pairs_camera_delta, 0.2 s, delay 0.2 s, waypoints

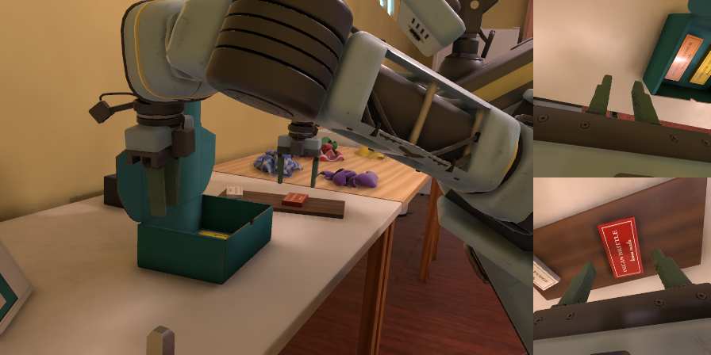R 82 9 1337, -7 98 21, 97 11 -23, 80. L -148 37 719, -1 94 33, 31 -31 90, 30. Base. Camera 1135, 6 -98 -21

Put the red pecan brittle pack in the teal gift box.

R: position x=-3 y=+45 z=+10 rotation rx=+0.1 ry=-0.5 rz=-0.1 grip=-6 | L: position x=+0 y=+1 z=+1 rotation rx=+0.0 ry=+0.1 rz=-0.1 | base forward=+0 left=+0 turn_left=+0.0
